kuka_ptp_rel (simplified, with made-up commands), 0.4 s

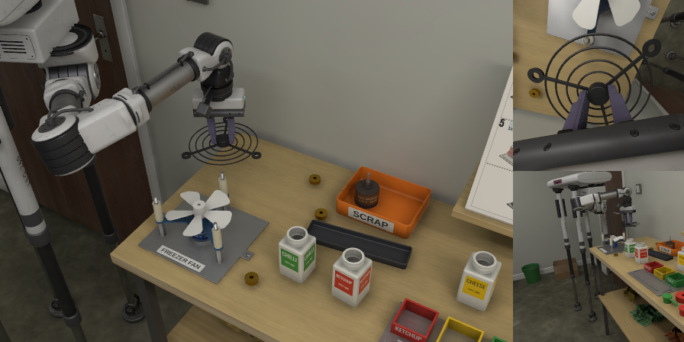R joints 73 100 -75 130 107 -94 -37, 592 -41 164, 1 0 -100, -100 -10 -1, 30. Torso joints 647. Base. Camera 883 -1124 998, -15 75 -64, 99 16 -5

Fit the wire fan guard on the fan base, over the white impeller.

PTP_REL {A1 14.09, A2 -1.12, A3 0.57, A4 -1.91, A5 -0.91, A6 -1.82, A7 1.62}
GRIP(0.3)
